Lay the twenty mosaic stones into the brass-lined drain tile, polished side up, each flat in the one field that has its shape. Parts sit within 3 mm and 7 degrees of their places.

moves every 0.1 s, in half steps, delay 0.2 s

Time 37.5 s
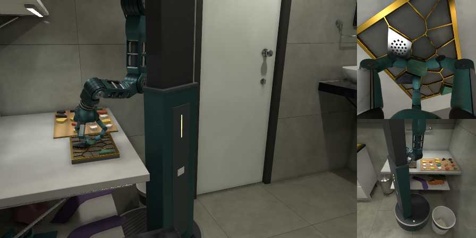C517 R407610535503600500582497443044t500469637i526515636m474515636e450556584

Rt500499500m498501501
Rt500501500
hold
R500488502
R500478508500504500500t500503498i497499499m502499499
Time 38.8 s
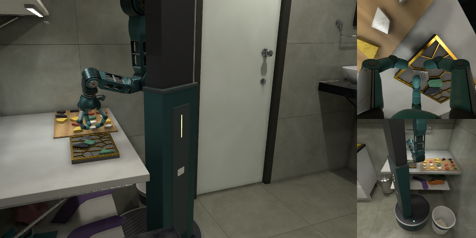C517 R402603564503600499552497415035t500473636i522512637m478513636e457556593

R475500623504552502500t500501500i497499500m503498500
R475502625504552502500t500500501i501500501m500500501
R475502623504552500500i499499500m501499499
R475500623504552500500t500501501i501501501m499500501
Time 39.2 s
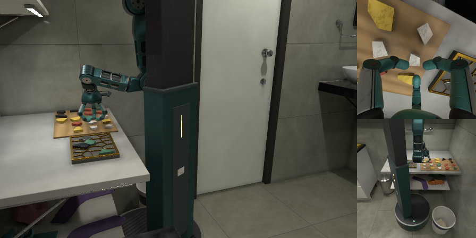C517 R397603590502600498516498401032t500474636i520511636m479512636e462556591

R475500625504552500500
R475500625506552500500
R475498625506552500500
R475498625504552500500
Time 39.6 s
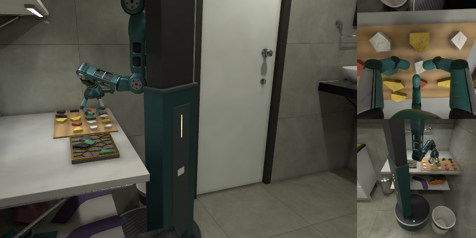C517 R392604617502600498477499403032t500476637i520512636m479512637e453556587

R475500625502552502500
R475500623502552500500
R475500623504552500500
R475498621504552500500
